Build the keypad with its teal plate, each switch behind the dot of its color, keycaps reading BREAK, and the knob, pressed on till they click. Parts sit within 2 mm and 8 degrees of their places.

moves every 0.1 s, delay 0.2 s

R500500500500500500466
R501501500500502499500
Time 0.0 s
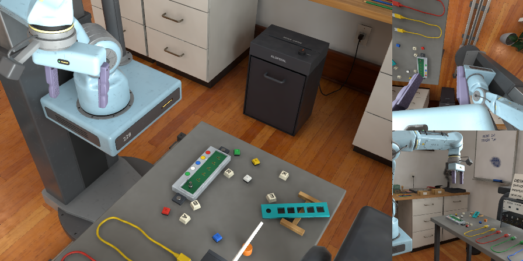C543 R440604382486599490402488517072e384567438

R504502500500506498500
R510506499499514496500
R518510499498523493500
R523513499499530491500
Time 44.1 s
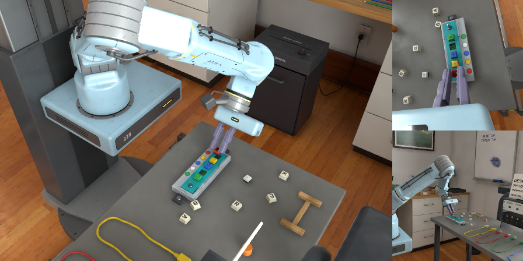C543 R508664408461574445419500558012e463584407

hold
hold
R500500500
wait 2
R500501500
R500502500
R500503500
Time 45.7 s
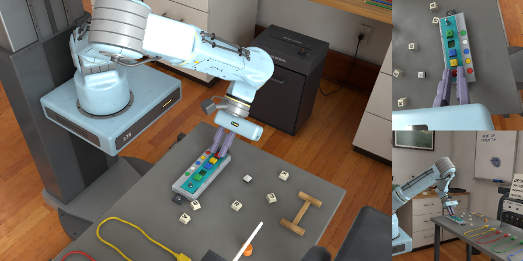C543 R508667408461574445419500558012e465587406

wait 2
R500502500
R500504500
R500506500
R500508500
R500510500
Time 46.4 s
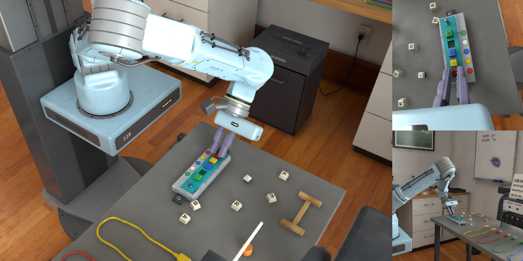C543 R508667408461574445419501558012e465587406

R499510500
R499511500
hold
hold
R499508500
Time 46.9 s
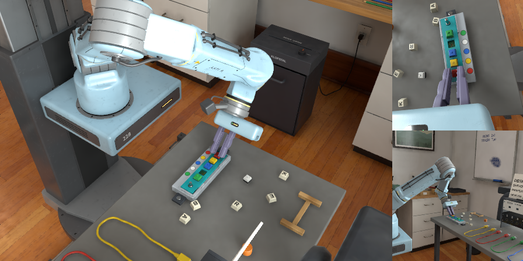C543 R508667408461573444419502559012e466587406

R499505500
R499504500
R500502500
hold
R500501501
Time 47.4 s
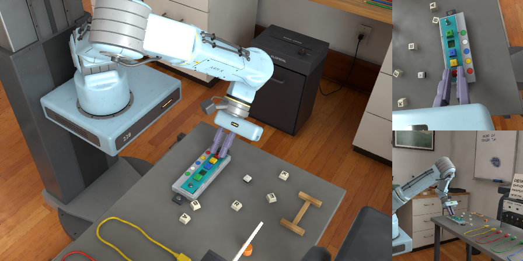C543 R508667408461573444419501558012e465587406

hold
R500500501501500500510
R500500500501500500507
R500500500500500500500
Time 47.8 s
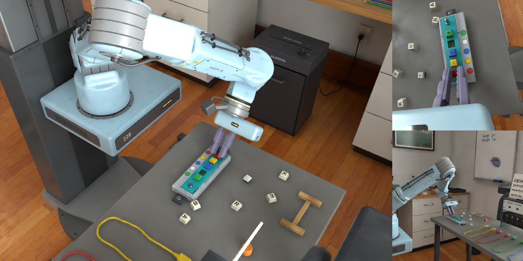C543 R508667408461574445419500558012e465587406

hold
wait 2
R499497500
R500493500
R507488498500502500500
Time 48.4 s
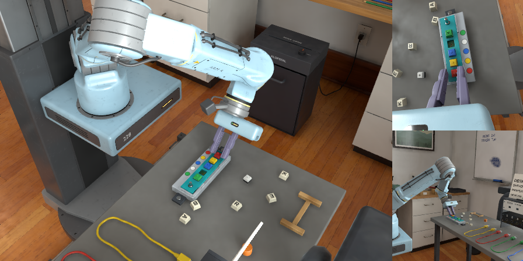C543 R508667408461574445419500558019e465587406

R518486495500504500500
R532490492500506501500
R541496489499507501500
R539502487499507501500
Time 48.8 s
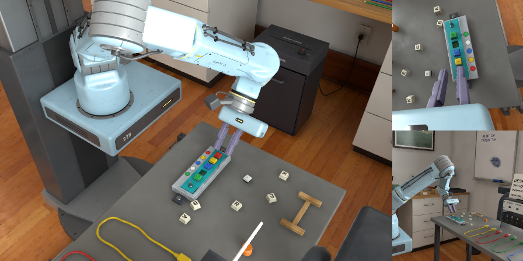C543 R511662407459574446421500561019e466584409

R529504487499506500500
R516506489
R504506493499501500500e503509495
R498503496e499505495
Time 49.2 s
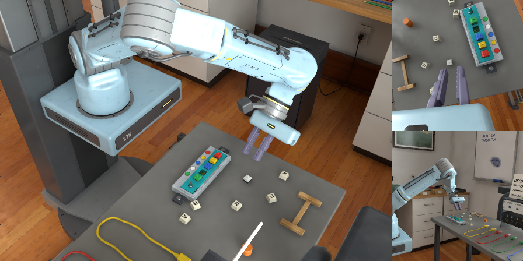C543 R527662402453573450427500569019e479589412

R499502498
R500500500500500500500
hold
hold
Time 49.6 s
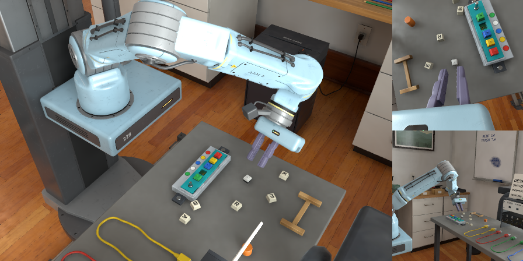C543 R528664399453573450428500569019e480591411

hold
R496505496
R492510492
R491514489
R493514490
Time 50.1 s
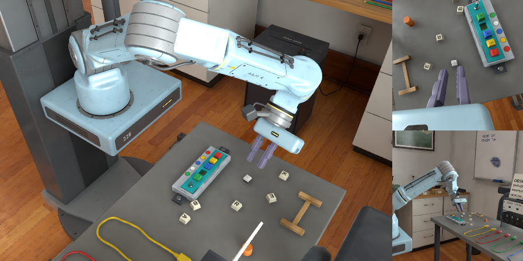C543 R527665398452573450428500569019e480592411

R494512493
R497507496
R499503499
hold
